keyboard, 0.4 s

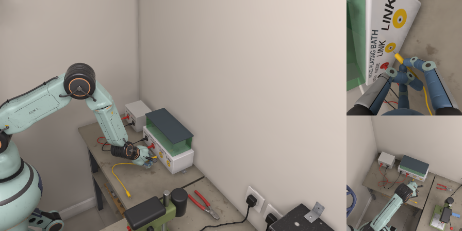R -57 998 1006, 44 73 53, -68 65 -34, 14, tips 0 29 102, 8 1 143, -8 1 143. Camera 1047, 3 58 81, 100 -6 0

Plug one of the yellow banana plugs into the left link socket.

> d11 r2 w8 k1 e1 j2 x3
